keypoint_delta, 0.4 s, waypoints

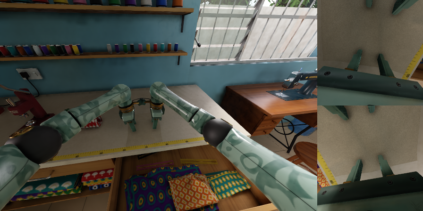R -27 432 436, -12 99 -2, -17 0 99, 43. L -138 432 417, 12 99 2, 17 0 -98, 43. Base. Head -10 35. Camera 587, 0 57 82, 100 0 0

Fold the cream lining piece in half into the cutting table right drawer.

R500504501499499504500500495 L500504501499499504501499495 B500500500 E499500
